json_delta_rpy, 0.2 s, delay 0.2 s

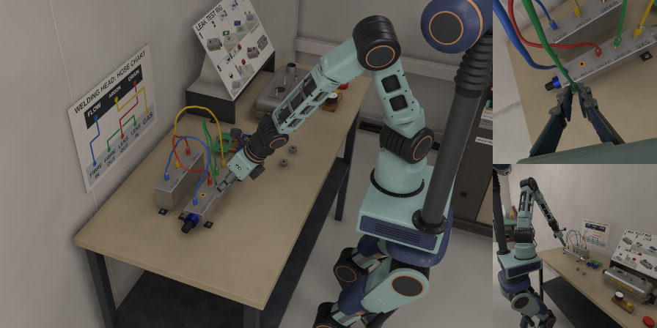R 492 180 130, 53 3 -85, -17 -97 -14, 13. Base. Camera -39 1266 1204, 30 -72 -63, -92 -39 0

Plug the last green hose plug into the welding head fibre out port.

{"arm": {"position": {"x": 25.3, "y": -10.9, "z": -2.5}, "rotation": {"roll": -3.1, "pitch": -4.3, "yaw": 3.3}, "grip": 0.00}}
